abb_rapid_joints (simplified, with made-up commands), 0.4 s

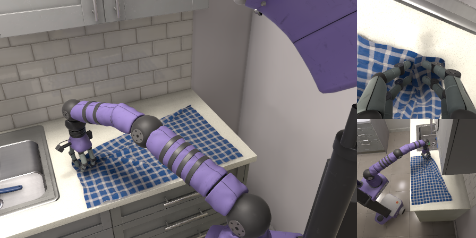R joints 35 68 16 36 -15 76 12, 656 -343 942, 0 0 -100, 79 -61 0, 21, tips 19 -19 147, 18 19 147, -18 19 147, -18 -19 147. Torso joints 583. Camera 168 629 1860, 10 -82 -57, -99 -12 0
MoveAbsJ [34.5,68.5,15.6,36.4,-14.9,76.2,12.5], v10, fine, tool0;
g_MoveTo 21.4;
Set_thumb [18.8,-18.6,146.9];
Set_index [18.4,18.7,146.6];
Set_middle [-18.4,19.2,146.7];
Set_ring [-18.4,-19.2,146.8];
Set_torso [583.4];

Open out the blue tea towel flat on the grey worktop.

MoveAbsJ [33.7,68.9,15.6,35.6,-14.9,76.5,13.1], v30, fine, tool0;
g_MoveTo 20.4;
Set_thumb [18.8,-17.1,146.9];
Set_index [18.4,17.3,146.6];
Set_middle [-18.4,17.7,146.7];
Set_ring [-18.4,-17.7,146.8];
